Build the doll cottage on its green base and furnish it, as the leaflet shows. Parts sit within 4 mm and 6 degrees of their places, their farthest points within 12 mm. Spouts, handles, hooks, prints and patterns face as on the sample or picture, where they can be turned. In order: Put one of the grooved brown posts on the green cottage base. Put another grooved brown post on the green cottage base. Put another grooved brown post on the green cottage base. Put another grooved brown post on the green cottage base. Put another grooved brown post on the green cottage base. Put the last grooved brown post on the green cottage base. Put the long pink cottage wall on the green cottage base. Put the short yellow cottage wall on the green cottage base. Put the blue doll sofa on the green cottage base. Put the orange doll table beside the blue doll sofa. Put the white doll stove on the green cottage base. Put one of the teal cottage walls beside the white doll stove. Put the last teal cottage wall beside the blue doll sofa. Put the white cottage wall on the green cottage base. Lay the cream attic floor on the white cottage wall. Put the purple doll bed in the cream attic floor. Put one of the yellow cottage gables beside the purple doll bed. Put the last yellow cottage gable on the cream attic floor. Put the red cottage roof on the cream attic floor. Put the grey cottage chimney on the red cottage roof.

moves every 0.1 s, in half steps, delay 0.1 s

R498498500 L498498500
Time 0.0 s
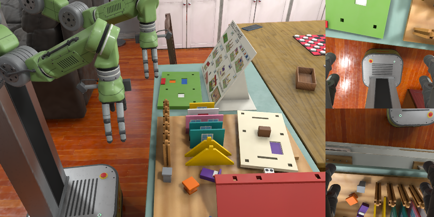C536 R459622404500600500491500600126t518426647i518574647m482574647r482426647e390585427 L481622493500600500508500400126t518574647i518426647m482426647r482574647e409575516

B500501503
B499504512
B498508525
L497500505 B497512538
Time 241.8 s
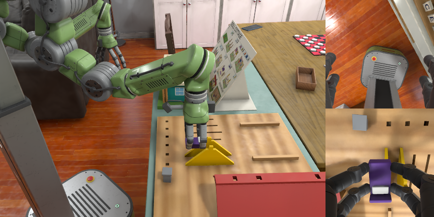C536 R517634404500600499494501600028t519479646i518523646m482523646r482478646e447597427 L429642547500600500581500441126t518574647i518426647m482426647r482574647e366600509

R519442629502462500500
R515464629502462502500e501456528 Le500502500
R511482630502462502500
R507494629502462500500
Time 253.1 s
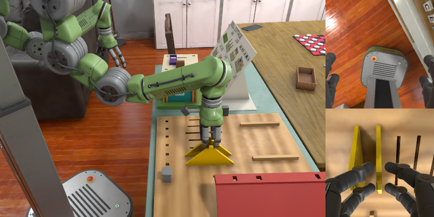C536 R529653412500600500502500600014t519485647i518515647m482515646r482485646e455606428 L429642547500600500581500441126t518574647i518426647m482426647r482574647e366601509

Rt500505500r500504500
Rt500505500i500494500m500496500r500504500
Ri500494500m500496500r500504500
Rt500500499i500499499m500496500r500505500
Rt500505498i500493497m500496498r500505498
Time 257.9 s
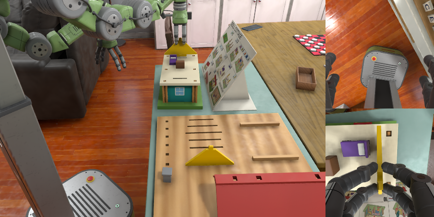C536 R515622557500600499509501600002t519491646i518509647m482509646r482491646e471570494 L429642547500600500581500441126t518574647i518426647m482426647r482574647e366601509

hold
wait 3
R499498494
hold
hold
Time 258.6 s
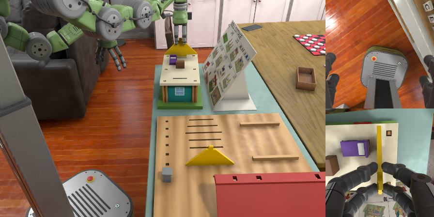C536 R515621556500600500509500600002t519491646i518509647m482509646r482491646e471570494 L429642547500600500581500441126t518574647i518426647m482426647r482574647e366601509

hold
R498500498502498500500
R498502498
R497506496502498500500
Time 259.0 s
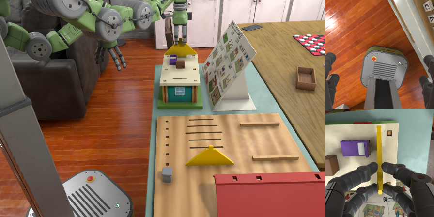C536 R515622556500600500508500600002t519491646i518509647m482509646r482491646e471571494 L429642547500600500581500441126t518574647i518426647m482426647r482574647e366601509

R497508496
R500508498
R500508498
R498508498
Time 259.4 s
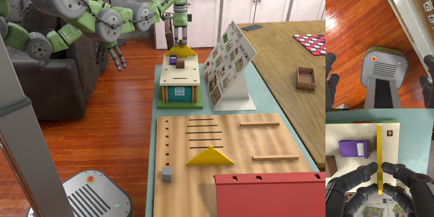C536 R515624556500600501507499600002t519491646i518509647m482509646r482491646e471572493 L429642547500600500581500441126t518574647i518426647m482426647r482574647e366601509

R498510498
R497510496
R497508496
R497508496
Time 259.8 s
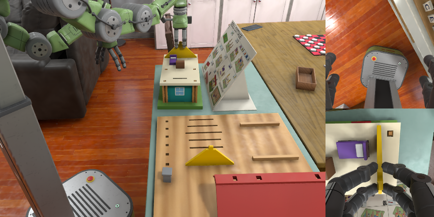C536 R515626556500600501507499600002t519492646i518509647m482509646r482491646e470573493 L429642547500600500581500441126t518574647i518426647m482426647r482574647e366601509

hold
hold
R500504498t500512494i500481491m500482491r500517492
R500500498t500504499i500493498m500494498r500506498
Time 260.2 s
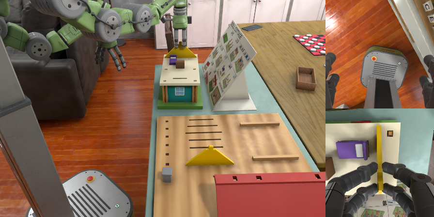C536 R515626556500600501507499600002t519492646i518510647m482509646r482491646e471573493 L429642547500600500581500441126t518574647i518426647m482426647r482574647e366601509

Rt500499500i500501500m500501500r500499500
Rt500499500i500501500m500501500r500499500
Rt500498500i500502500m500502500r500499500
Ri500502500m500502500r500498500
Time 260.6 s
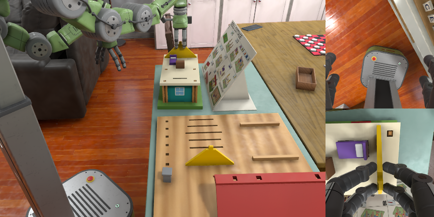C536 R515626556500600501507499600006t519489647i518512647m482512646r482489646e470573493 L429642547500600500581500441126t518574647i518426647m482426647r482574647e366601509

Rt500494500i500506500m500505500r500495500
Rm500505500r500494500
Ri500504499r500496500
hold
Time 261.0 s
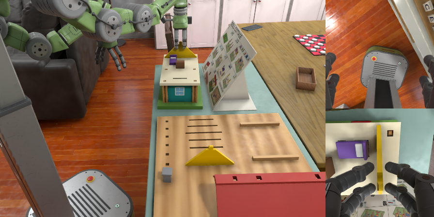C536 R515626556500600501507499600017t519483647i518517647m482517646r482484646e470573493 L429642547500600500581500441126t518574647i518426647m482426647r482574647e366601509

hold
hold
R497488496
R497476496
R498458498
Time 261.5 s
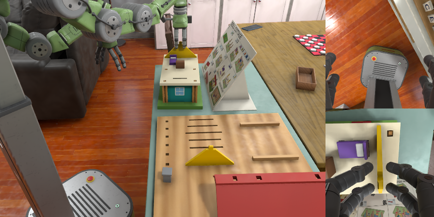C536 R515624556500600501507499600018t519483647i518517646m482517646r482484646e470572493 L429642547500600500581500441126t518574647i518426647m482426647r482574647e366601509

R500444498
R500452498
R497470496
R497486496
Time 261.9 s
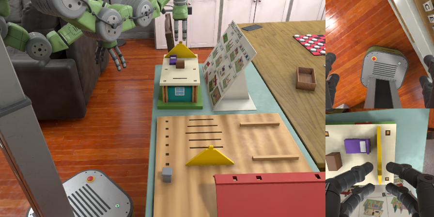C536 R515615556500600501507499600018t519483647i518517646m482517646r482484646e471568494 L429642547500600500581500441126t518574647i518426647m482426647r482574647e366601509

hold
hold
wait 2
B497497500
B488488500
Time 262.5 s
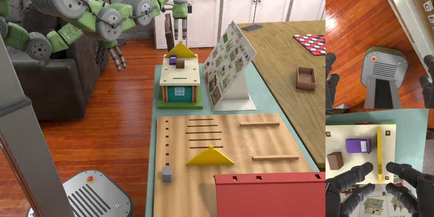C536 R515614556500600501507499600018t519483647i518517646m482517646r482484646e471567493 L429642547500600500581500441126t518574647i518426647m482426647r482574647e366601508

B478478500
B474474500
B478478500
B488488500
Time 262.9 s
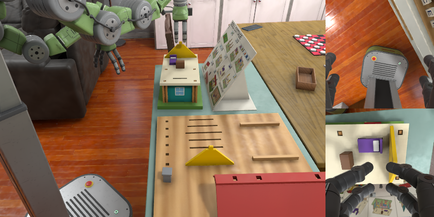C536 R515614543500600501507499600018t519483647i518517646m482517646r482484646e471568480 L429642534500600500581500441126t518574647i518426647m482426647r482574647e365601494

hold
hold
hold
hold
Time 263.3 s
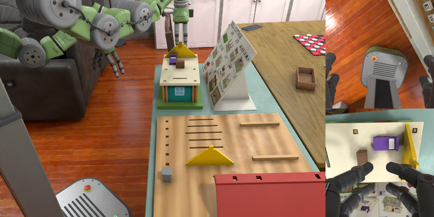C536 R515615542500600501507499600018t519483647i518517646m482517646r482484646e471567479 L429642532500600499581500441126t518574647i518426647m482426647r482574647e366601494

hold
hold
hold
hold
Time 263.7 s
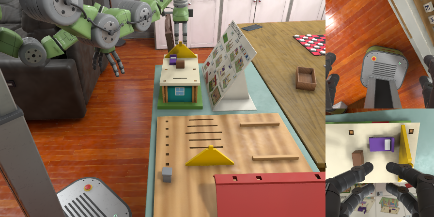C536 R515614541500600501507499600018t519483647i518517646m482517646r482484646e471567479 L429642531500600500581500441126t518574647i518426647m482426647r482574647e365601493

hold
R502492498t499498500i500501500m500502500r500498500
R506482487t499492500i500507500m500507500r500492500
R516482467t500488500i500511500m500511500r500488500
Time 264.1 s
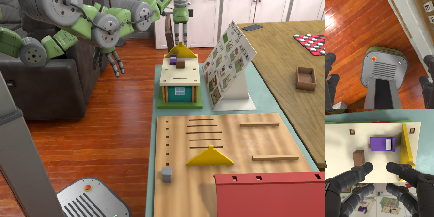C536 R516613541500600501507499600020t518482647i518518646m482518646r482483646e471567478 L429642532500600499581500441126t518574647i518426647m482426647r482574647e366601494

R529488444
R543494421 L499498496
R554498403500498500500m500503500
R555500390
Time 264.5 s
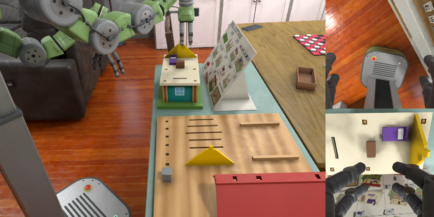C536 R523611528500600501507498600041t519471647i518528646m482528646r482472646e474570469 L429642532500600500581500441126t518574647i518426647m482426647r482574647e365601493

R552498381
R545498378
R539498379498498500500
R533498380
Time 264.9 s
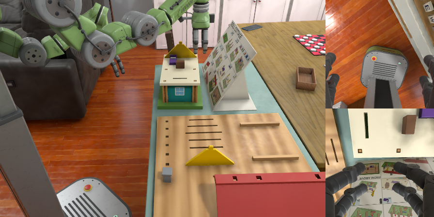C536 R534611502501600502506498600041t519471647i518528646m482529646r482471646e476573454 L429642532500600500581500441126t518574647i518426647m482426647r482574647e366601493

R529498379
R521500378496498501500
R515500377
R508498377
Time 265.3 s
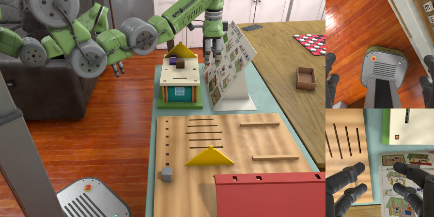C536 R540611476500600501504499600041t519471647i518528646m482529646r482471646e474574441 L429642532500600500581500441126t518574647i518426647m482426647r482574647e366601494

R502498376
R496506375498498500500
R490516376
R484534375e464508449 Le502502502
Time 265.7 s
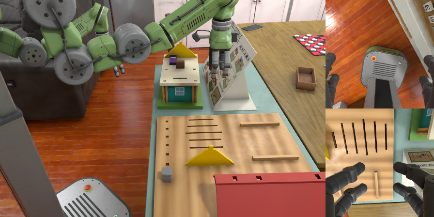C536 R541612449500600501504499600041t519471647i518528646m482529646r482471646e469575428 L429642532500600500581500441126t518574647i518426647m482426647r482574647e366601494

R477552374e461522452
R469568375498498500500e460544456 Le502502502
R464580378
R464582391
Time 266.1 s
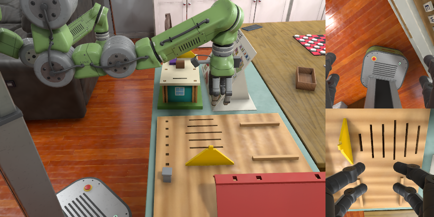C536 R535625422500600501503499600041t519471647i518528646m482529646r482471646e460584418 L429642532500600500581500441126t518574647i518426647m482426647r482574647e366602494

R467580408
R474568436496500501500
R483550460
R491528481
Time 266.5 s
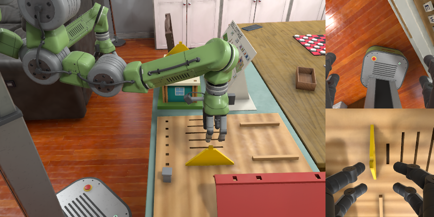C536 R530641404500600500502500600041t519471647i518528646m482529646r482471646e454592414 L429642532500600500581500441126t518574647i518426647m482426647r482574647e366602494

R495514495
hold
hold
hold
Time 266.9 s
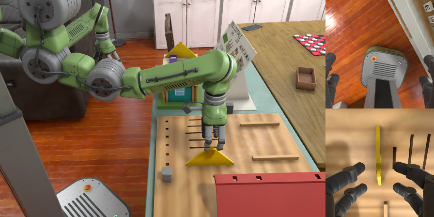C536 R529644402500600499503501600041t519471647i518528646m482529646r482471646e454593414 L429642532500600500581500441126t518574647i518426647m482426647r482574647e366602494

hold
hold
hold
R496498503
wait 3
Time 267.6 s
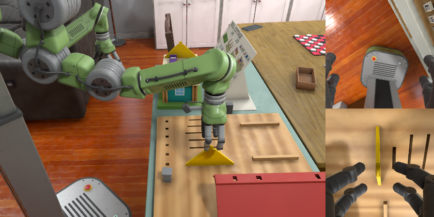C536 R529644403500600499503501600041t519471647i518528646m482529646r482471646e453593414 L429642532500600500581500441126t518574647i518426647m482426647r482574647e366602494

R498508498t500505500i500496500m500495500r500504500
R497516496
R497524496t500505500i500496500r500504500
R498530498502498500500t500505500i500496500m500496500r500504500
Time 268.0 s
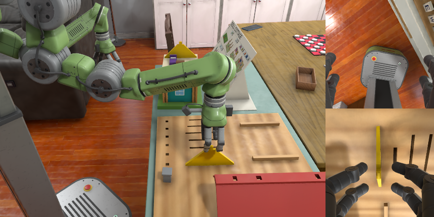C536 R529647402500600499503501600033t519476647i518525646m482525646r482475646e453594414 L429642532500600500581500441126t518574647i518426647m482426647r482574647e366602494

R498530498t500505500i500496500m500496500r500504500
R498526498500500498500t500505500i500496500m500496500r500504500
R498518500t500505500i500496500m500496500r500504500
R498510500t500505500i500496500m500496500r500504500
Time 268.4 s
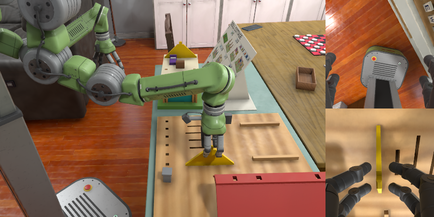C536 R529653402500600500502500600022t519482647i518521646m482520646r482479646e453597414 L429642532500600500581500441126t518574647i518426647m482426647r482574647e366602494

Rt500505500i500496500m500496500r500504500
Rt500505500i500496500m500496500r500504500
Rt500505500i500496500m500496500r500504500
Rt500505500i500496500m500496500r500504500
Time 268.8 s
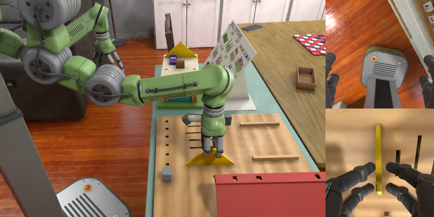C536 R529654402500600500502500600012t519488647i518516646m482516646r482484646e453597414 L429642532500600500581500441126t518574647i518426647m482426647r482574647e366602494

Rt500505500i500496500m500496500r500504500
Rt500505500i500496500m500496500r500504500
Rt500501500i500496500m500495500r500504500
Ri500501500m500501500r500504500
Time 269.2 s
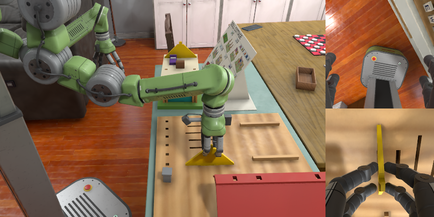C536 R529654402500600500502500600005t519492647i518513647m482513647r482488646e453597414 L429642532500600500581500441126t518574647i518426647m482426647r482574647e366602494

Rt500500499i500501500m500501500r500504500
R498494500r500504500
R498486500r500505500
R498464502r500502500
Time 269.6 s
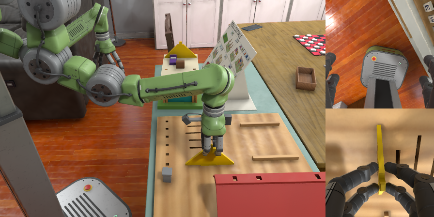C536 R529653402500600500502500600007t519491647i518514647m482514647r482492647e453597414 L429642532500600500581500441126t518574647i518426647m482426647r482574647e366602494

R499442506t500507497i500490496m500490496r500508496
R502422524t500513494i500481492m500480491r500517491
R508414545t500517492i500475488m500474487r500523487e516454511
R513410575500502502500
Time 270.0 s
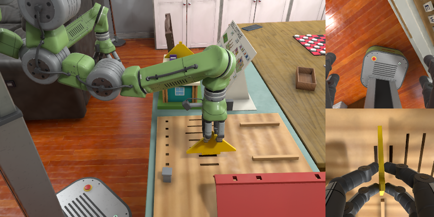C536 R530637407501600500502500600002t519494646i518512646m482512646r482493646e454590416 L429642531500600500581500441126t518574647i518426647m482426647r482574647e366601494

R516414599m500477488
R515428615500502500500r500523487
R511442626
R501466628502502500500
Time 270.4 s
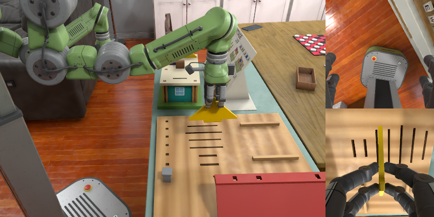C536 R534622432500600499503501600002t519494646i518512646m482512646r482493646e460581423 L429642532500600500581500441126t518574647i518426647m482426647r482574647e366601494

R494484625502502500500
R485496623502502500500
R477498622502502500500
R469498621502502500500e502496546 Le500502500
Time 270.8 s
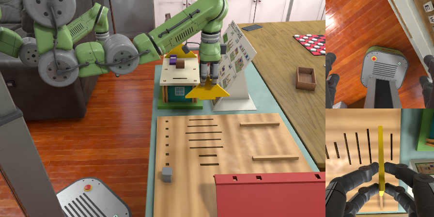C536 R531620459500600499505501600002t519494646i518512646m482512646r482493646e463581433 L429642532500600500581500441126t518574647i518426647m482426647r482574647e366601494

R462500619502502500500e496492545
R454500618502502500500e492492546 Le502502502
R446498615502502500500e490494546
R442498606502502500500e488498545
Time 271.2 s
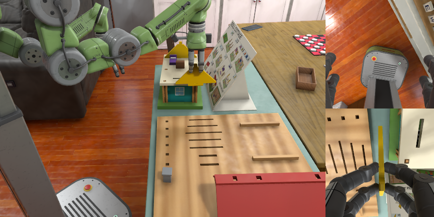C536 R522620486500600499507501600002t519494646i518512646m482512646r482493646e461579443 L429642532500600500581500441126t518574647i518426647m482426647r482574647e366602494

R444500593502502500500e489502541
R454502569e492504532
R466504547e494506521
R480510524e496506511
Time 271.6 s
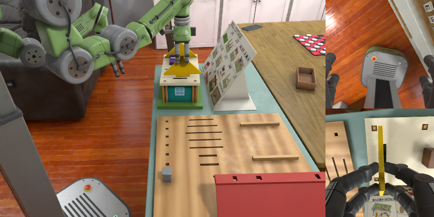C536 R512621502500600499508501600002t519494646i518512646m482512646r482493646e459580450 L429642532500600500581500441126t518574647i518426647m482426647r482574647e366602494

R493512507e499506504
R498508500e502506502
Re502504502
hold
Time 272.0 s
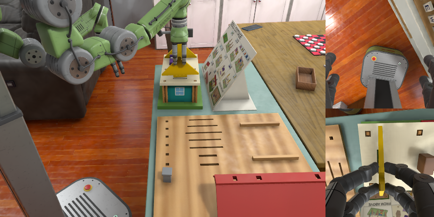C536 R511623503500600500508500600002t519494646i518512646m482512646r482493646e459581450 L429642532500600500581500441126t518574647i518426647m482426647r482574647e366602494

R498498498
hold
R499498494503500504500
R498500490503500506500
R499502492
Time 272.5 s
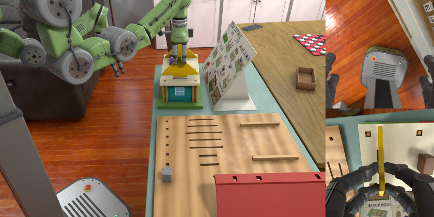C536 R511623503498600501508499600002t519494646i518512646m482512646r482493646e459581450 L429642532500600500581500441126t518574647i518426647m482426647r482574647e366602494

R497506496
R498508498
R498508498
R500510498
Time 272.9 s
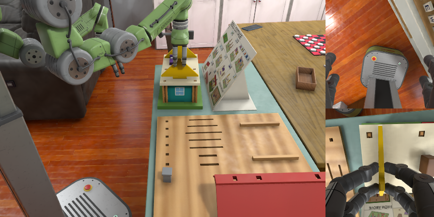C536 R511624502498600501508499600002t519494646i518512646m482512646r482494646e459582449 L429642532500600500581500441126t518574647i518426647m482426647r482574647e366602494

R498512498
R498514498
R498514498
R498512498
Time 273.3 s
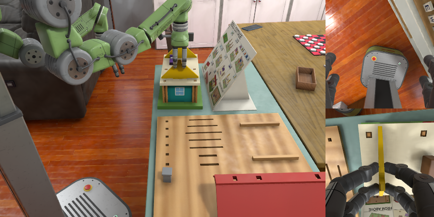C536 R511626502498600501508499600002t519494646i518512646m482512646r482494646e459583449 L429642532500600500581500441126t518574647i518426647m482426647r482574647e366602494

R498510498
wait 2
R498504498t500508496i500488495m500488496r500511495
R498502498t500501500i500499500m500499500r500501500
R498500498t500499500i500501500m500501500r500499500
Rt500498500i500501500m500501500r500499500
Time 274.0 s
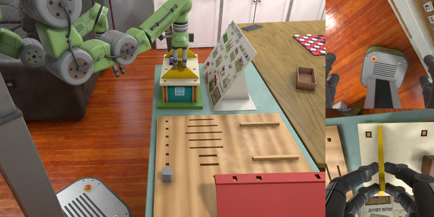C536 R511627502498600501508499600005t519493647i518514646m482513647r482492646e459583449 L429642532500600500581500441126t518574647i518426647m482426647r482574647e366602494

Rt500498499i500502499m500502499r500498499
Rt500498500i500502500r500498500
Rt500493500i500506500m500506500r500492500
Ri500505500
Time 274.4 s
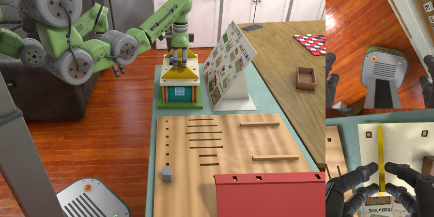C536 R511627502498600501508499600011t519489646i518516646m482516646r482489646e459584449 L429642532500600500581500441126t518574647i518426647m482426647r482574647e366602494

Rt500494500i500502500m500503500
Ri500499500m500499500
hold
hold
R498492498t500493500i500506500m500506500r500493500
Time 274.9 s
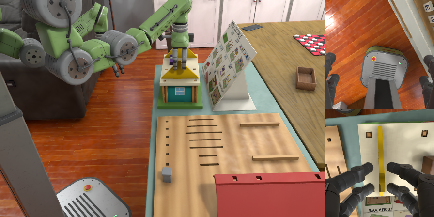C536 R511627502498600501508499600018t519483646i518518646m482518646r482483646e459583449 L429642532500600500581500441126t518574647i518426647m482426647r482574647e366602494

R498484498t500487500i500512500m500512500r500487500
R498466498t500483500i500516500m500517500r500483500
R499450496t500483500i500518500m500518500r500482500
R503452491e504456499 Le502502502
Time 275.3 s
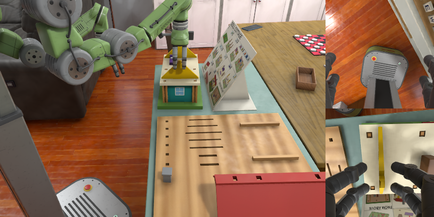C536 R511622502498600501508499600045t519468646i518530646m482530646r482470646e459579449 L429642532500600500581500441126t518574647i518426647m482426647r482574647e366602494

R507462484e502474498 Le500494500
R520478466
R534492443
R547498420500498500500
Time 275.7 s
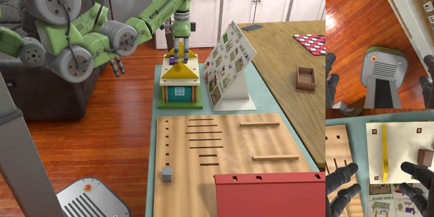C536 R514615497498600501508499600064t519460646i518540646m482540646r482461646e461575446 L429642532500600500581500441126t518574647i518426647m482426647r482574647e366601494

R556500403
R560498392
R559498388500498498500
R557500386
